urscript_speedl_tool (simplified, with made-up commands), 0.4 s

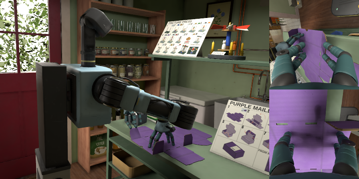R 168 503 1101, 1 100 -1, -85 0 -53, 112, tips 19 -67 131, 19 66 131, -19 66 131, -19 -66 131. L 23 437 1225, 37 71 -59, -37 70 61, 45, tips 19 31 131, 19 -31 131, -19 -30 131, -19 31 130. Base. Camera 518, 1 18 98, 100 -4 0

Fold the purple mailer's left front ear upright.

right: speedl(in_tool([0.002, 0.000, 0.000, 0.00, 0.00, 0.00]), a=5)
right: rq_move(0)
right: set_thumb([0.000, 0.000, 0.000])
right: set_index([0.000, 0.000, 0.000])
right: set_middle([0.000, 0.000, 0.000])
right: set_ring([0.000, 0.000, 0.000])
left: speedl(in_tool([-0.002, -0.090, 0.091, -0.07, 0.01, -0.02]), a=5)
left: rq_move(161)
left: set_thumb([-0.003, -0.001, 0.002])
left: set_index([0.000, 0.000, 0.000])
left: set_middle([0.000, 0.000, 0.000])
left: set_ring([0.000, -0.003, 0.000])
set_base([0.000, 0.000, 0.000])
